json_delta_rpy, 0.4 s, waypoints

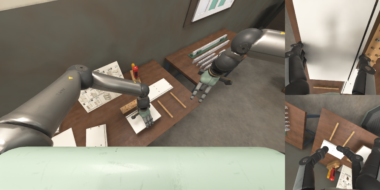R 509 -346 364, 24 -8 -97, -87 43 -25, 21, tips 0 -20 145, 23 102 129, 0 18 147, -23 102 129. L 413 -9 102, -1 -2 -100, 82 57 -2, 126, tips 0 82 142, 23 -80 143, 0 -81 143, -23 -80 143. Base. Head 0 57. Camera 126 -2 855, 54 0 -84, 0 -100 0

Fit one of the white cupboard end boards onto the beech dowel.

{"right": {"position": {"x": -0.2, "y": -0.1, "z": -0.1}, "grip": 0.17, "thumb": {"thumb_x": 0.0, "thumb_y": -0.4, "thumb_z": 0.1}, "index": {"index_x": 0.0, "index_y": 0.3, "index_z": -0.2}, "middle": {"middle_x": 0.0, "middle_y": 0.3, "middle_z": 0.1}, "ring": {"ring_x": 0.0, "ring_y": 0.4, "ring_z": -0.1}}, "left": {"position": {"x": 0.1, "y": 0.7, "z": 13.5}, "rotation": {"roll": 0.1, "pitch": 0.2, "yaw": 0.0}, "thumb": {"thumb_x": 0.0, "thumb_y": -49.9, "thumb_z": 8.9}, "index": {"index_x": 0.0, "index_y": 32.0, "index_z": 9.0}, "middle": {"middle_x": 0.0, "middle_y": 23.3, "middle_z": 7.6}, "ring": {"ring_x": 0.0, "ring_y": 31.0, "ring_z": 9.0}}}
